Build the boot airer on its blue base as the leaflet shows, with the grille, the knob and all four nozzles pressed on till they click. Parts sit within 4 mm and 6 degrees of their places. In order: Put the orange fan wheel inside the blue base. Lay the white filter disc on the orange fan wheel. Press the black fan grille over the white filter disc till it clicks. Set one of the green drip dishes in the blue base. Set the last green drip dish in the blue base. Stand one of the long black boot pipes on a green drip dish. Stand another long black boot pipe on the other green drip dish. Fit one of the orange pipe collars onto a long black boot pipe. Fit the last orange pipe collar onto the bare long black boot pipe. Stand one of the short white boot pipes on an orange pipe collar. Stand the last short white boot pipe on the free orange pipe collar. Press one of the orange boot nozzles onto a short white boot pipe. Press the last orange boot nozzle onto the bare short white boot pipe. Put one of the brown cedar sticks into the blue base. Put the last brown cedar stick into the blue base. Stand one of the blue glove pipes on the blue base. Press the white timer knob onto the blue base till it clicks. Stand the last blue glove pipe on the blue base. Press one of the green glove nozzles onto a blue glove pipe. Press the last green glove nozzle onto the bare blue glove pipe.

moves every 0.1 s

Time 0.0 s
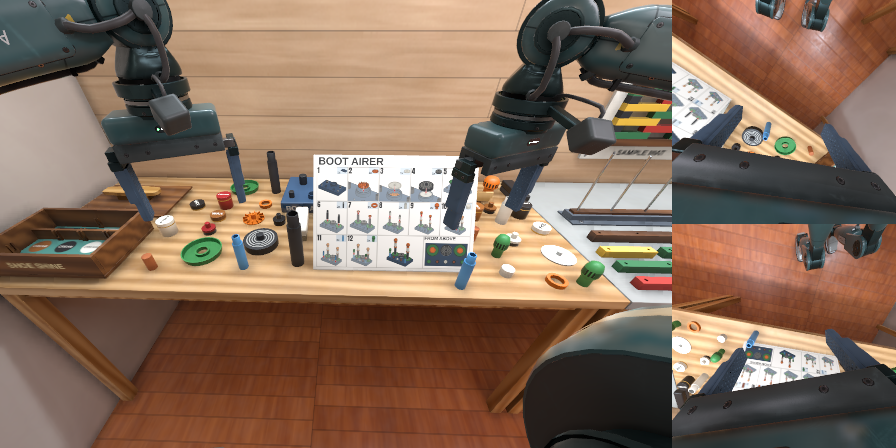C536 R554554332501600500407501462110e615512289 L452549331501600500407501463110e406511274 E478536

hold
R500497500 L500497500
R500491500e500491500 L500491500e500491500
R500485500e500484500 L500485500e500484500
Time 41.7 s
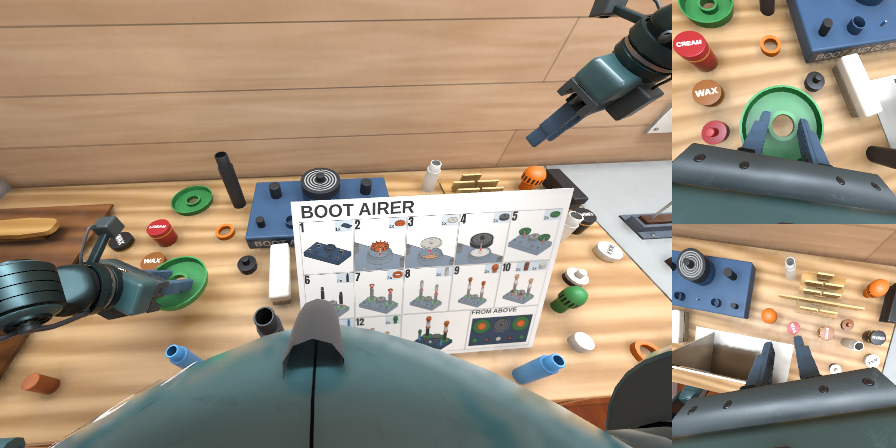C549 R582558347485594531590500545028e628517265 L429609316522582553592500461038e365538239 E497549

L542482532501505500500
L542484533500504499500
L542486533500504499500
L542487533501505500500
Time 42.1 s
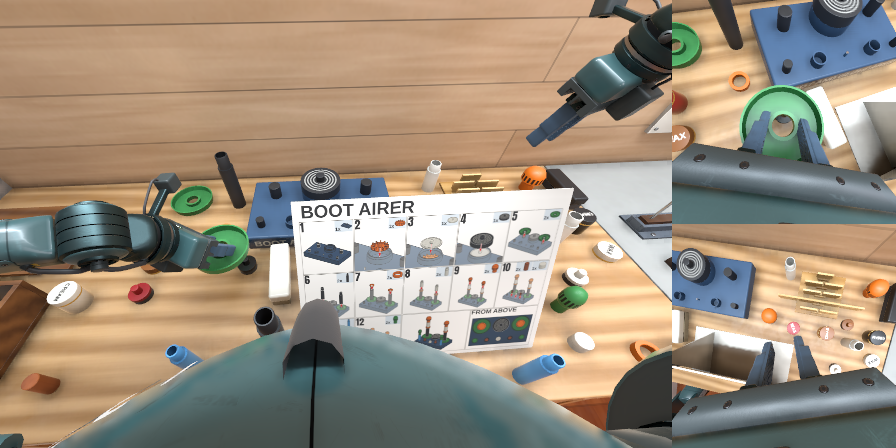C549 R582558347485594531590500545028e628517265 L448602330527581552589500455038e371536265 E497549

L542488533501505500500
L544489533500505500500e531492548
L544491533500504500500e536492546
L543492533500504500500e535495539
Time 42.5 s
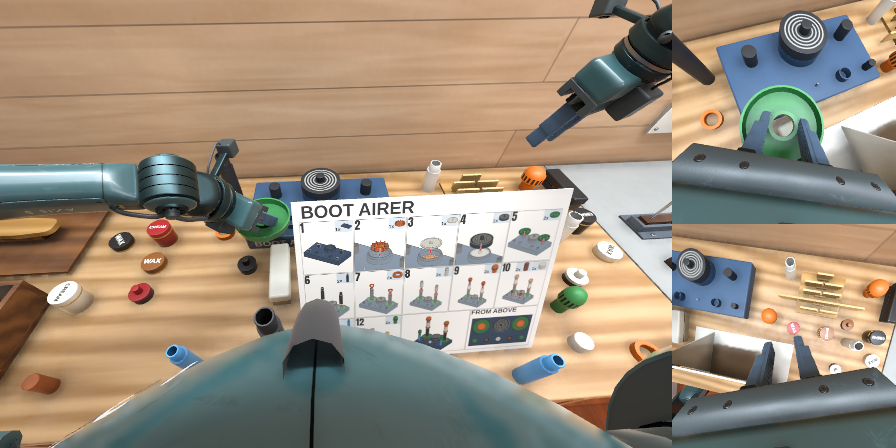C549 R582558347485594531590500545028e628517265 L467597344530582550586500448038e384534287 E497549

L543493533500505500500e537496535
L543493533501505500500e538497531
L543494533501505500500e540498528
L544497533500505500500e544500526
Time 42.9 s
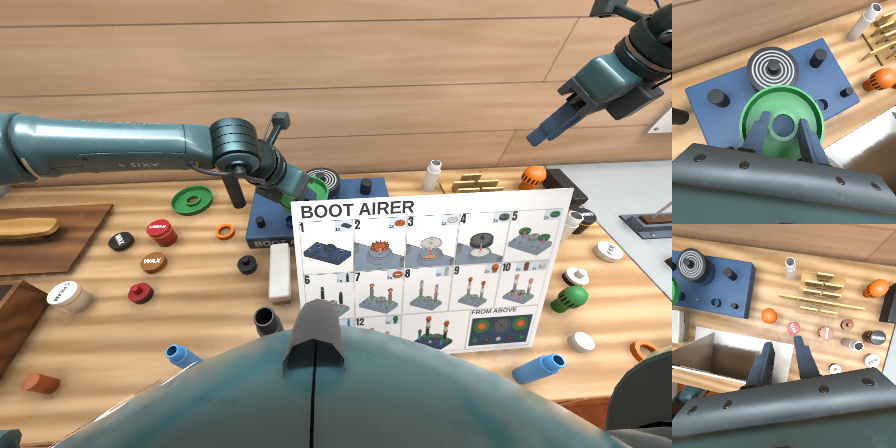C549 R582557347485594531590500545028e628517265 L486594359533582547582500442038e402532301 E497549

L544499533500505499500
L543500533501504499500
L542503533501504500500
L542508533501505500500
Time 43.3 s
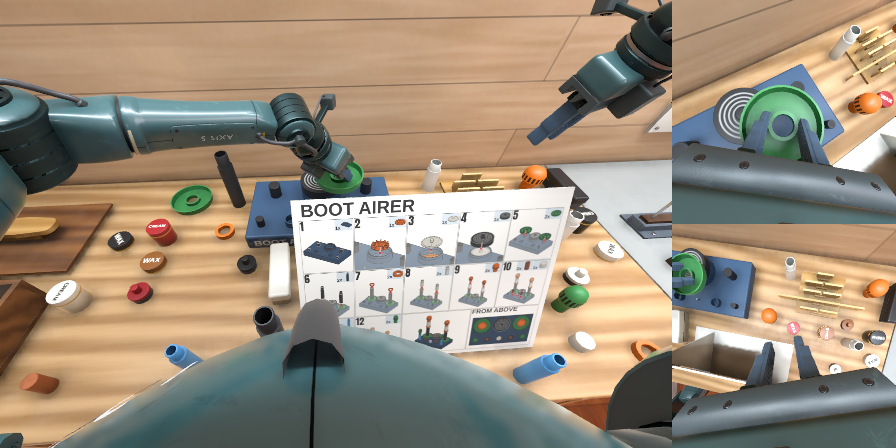C549 R582557347485594531590500545028e628517265 L506594373537582545578500437038e423534310 E497549

L540513531501505500500
L530518524501503500500
L519521516501502500500
L508515508
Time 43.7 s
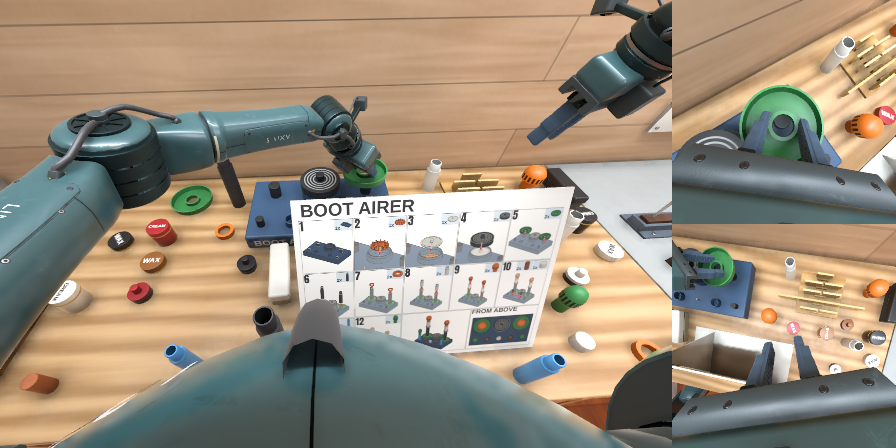C549 R582557347485594531590500545028e628517265 L520601384539581543574500433038e442542312 E497549

L501508503500500500500
hold
hold
hold
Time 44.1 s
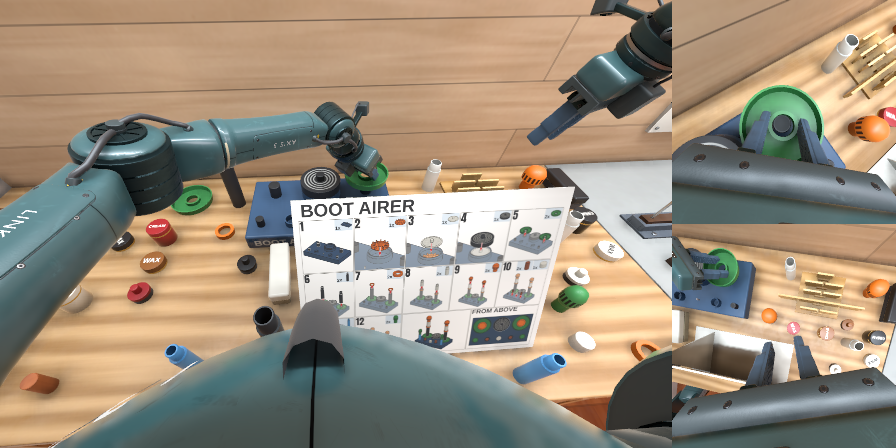C549 R582557347485594531590500545028e628517265 L521603384539581543574500433038e444544312 E497549

L500503501500500500508
L500506501
L501509501
L500509501
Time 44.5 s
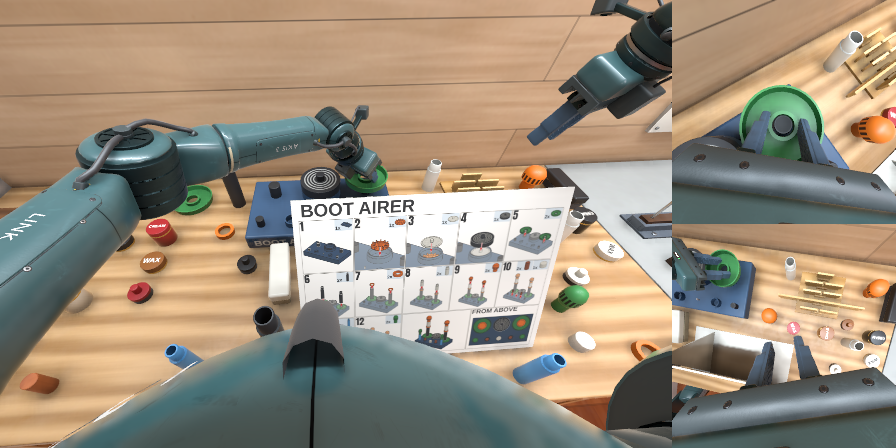C549 R582557347485594531590500545028e628517265 L521606385539581543574500433039e445545312 E497549

L500511499
L500512499
L500516500
L500519501
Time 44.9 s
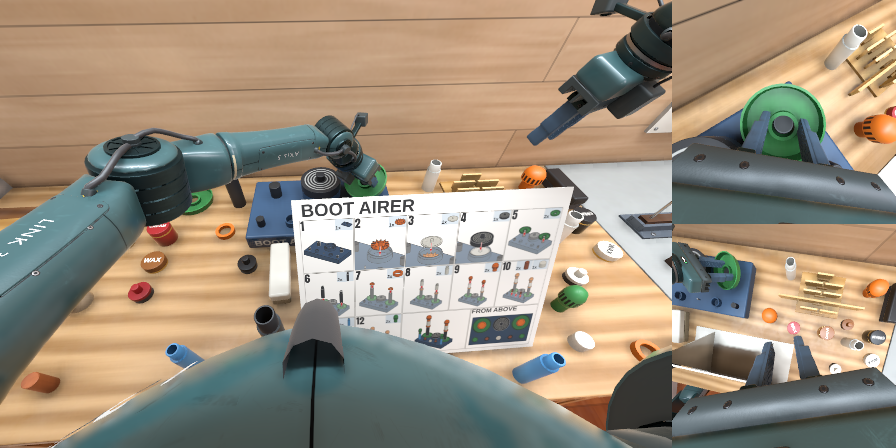C549 R582557347485594531590500545028e628517266 L521609385541580543574499432039e445548312 E497549

L499520501
hold
L499520500
hold
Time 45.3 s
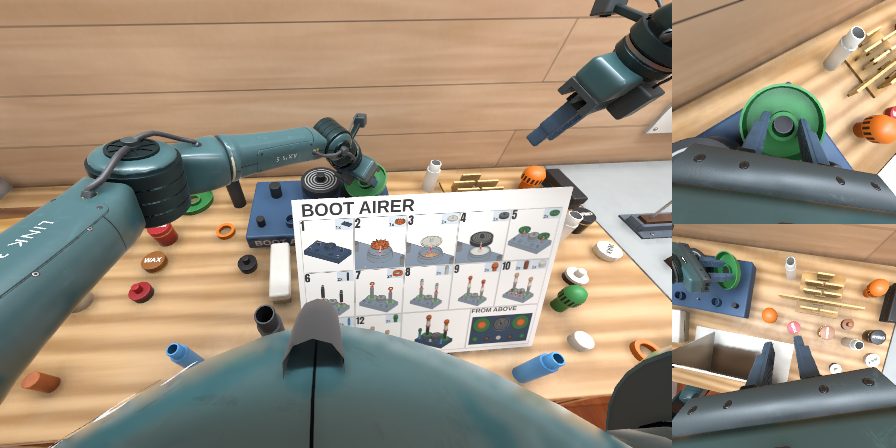C549 R582557347485594531590500545028e628517266 L521609385542580544573498432038e445549312 E497549

L499517501499499504505
L499503501
L499487501
L497472501
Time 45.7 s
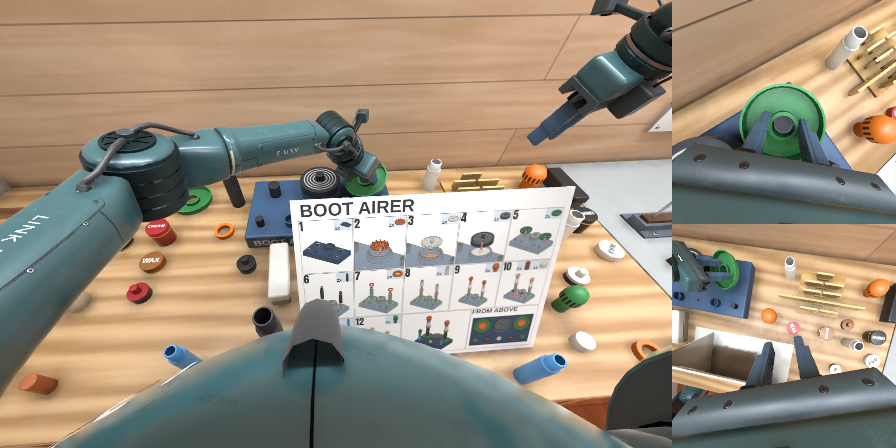C549 R582557347484594531590500545028e627517265 L521605384539582543574500433038e445546311 E497549

L493462500499499501500
L479471499496496502500
L463480498494493504500
L453488497493491506500
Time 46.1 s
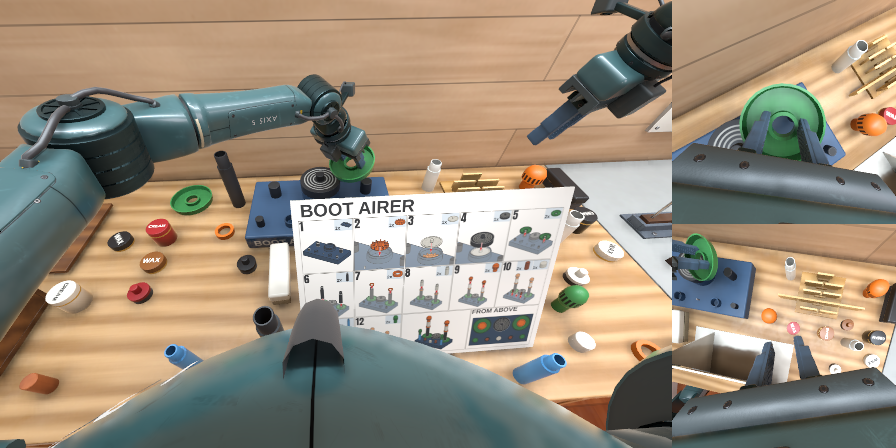C549 R582557347484594531590500545028e628517265 L509594384532586541579500438038e438538312 E497549

Re500500501 L450494497491490506500e476484498
L449499497490490506500
L449502496490490506500
L448506496491490506500
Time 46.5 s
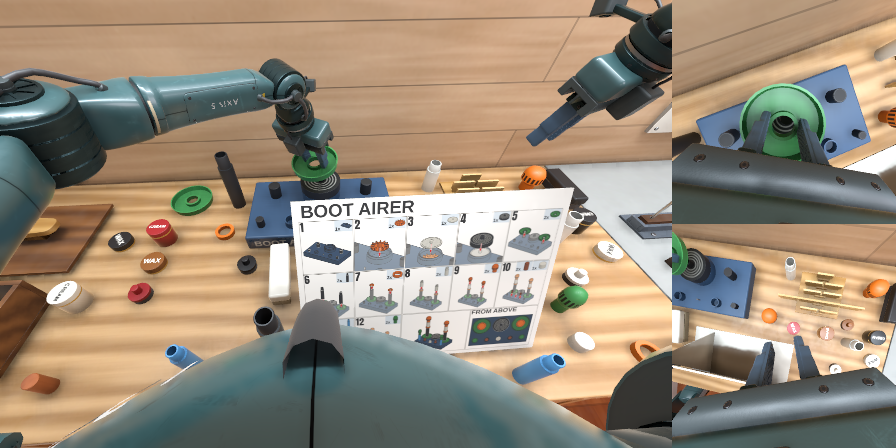C549 R582557347484594531590500545028e628517266 L487594383518593532587500451038e427533311 E497549

L449508496491490505500
L451512496490490505500
L454515496491491504500
L465517497493493503500
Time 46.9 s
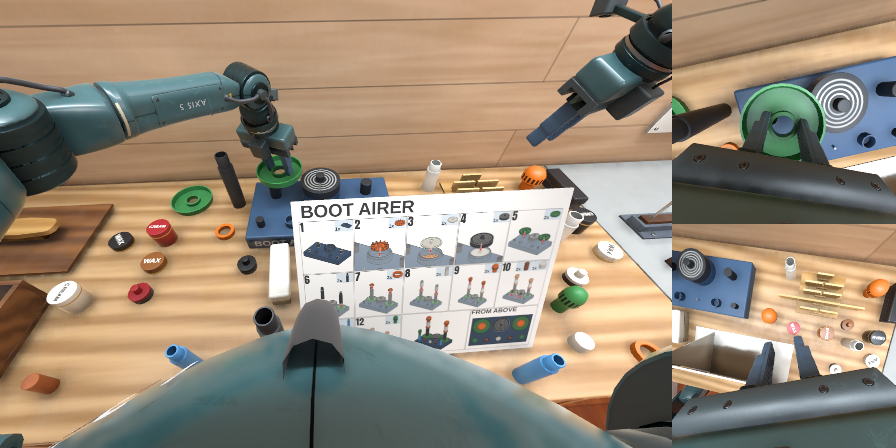C549 R582557347484594531590500545028e628517266 L466600381508597521593500464038e420534309 E497549

L477517498495496502500
L490512499
L497506500
L500502500
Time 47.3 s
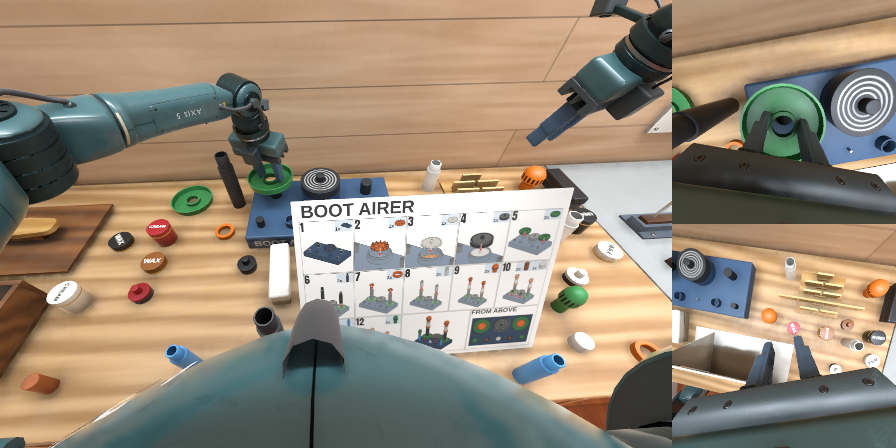C549 R582557347485594531590500545028e628517266 L461604381507598518594500466038e418537309 E497549

hold
hold
hold
L502505502500500500508
L503510504
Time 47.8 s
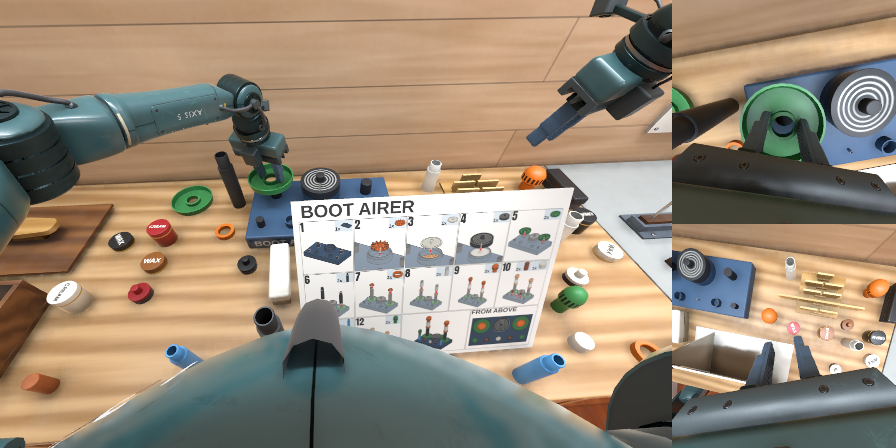C549 R582557347485594531590500545028e628517266 L462605381507598518594500466038e419537309 E497549

L502511503
L500509501
L500510500
L500512500
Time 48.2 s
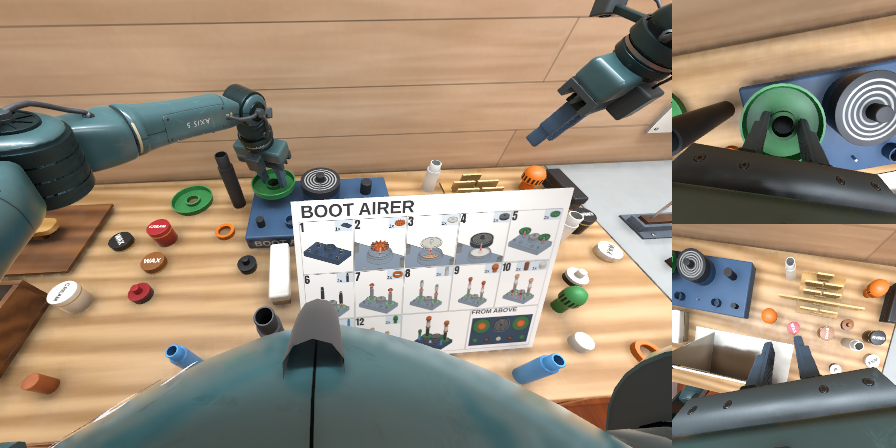C549 R582557347485594531590500545028e628517266 L462610382507598518594500466038e421540309 E497549

L500515500
L500517500
L500511500
hold
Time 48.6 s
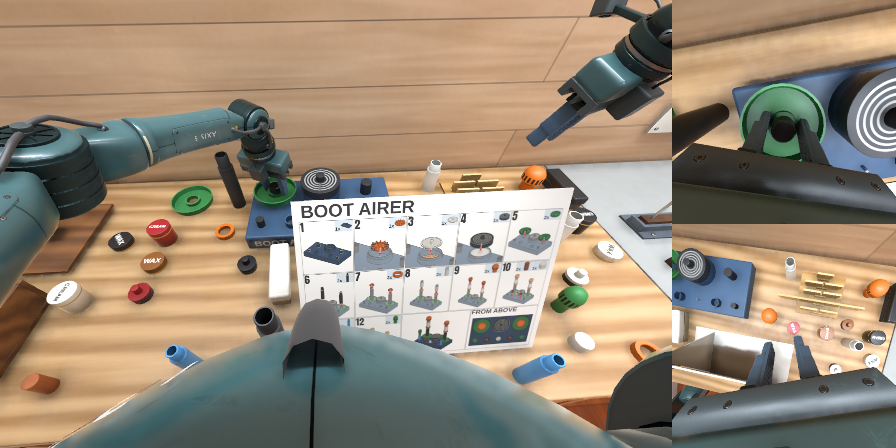C549 R582557347485594531590500545028e628517265 L462616382507598518594500466038e422543309 E497549

hold
L500503500
L500506500
hold
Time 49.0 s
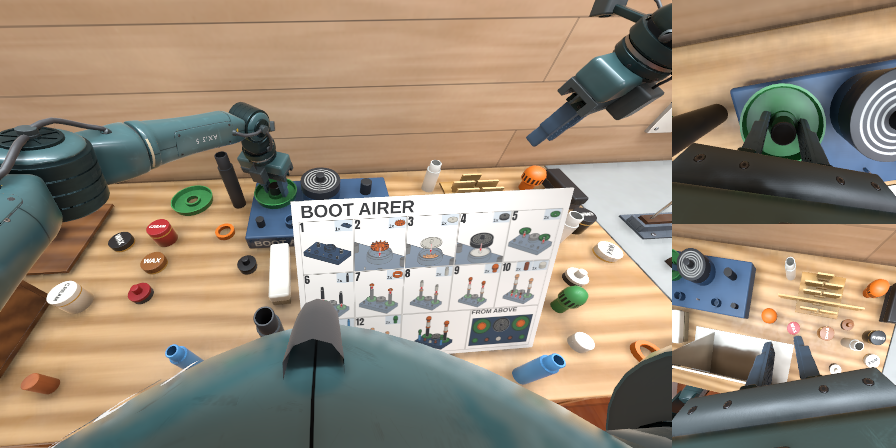C549 R582557347485594531590500545028e628517266 L462617382507598518594500466038e422544309 E497549

L500501500500500500518
L500500500
L500499500
L500497500
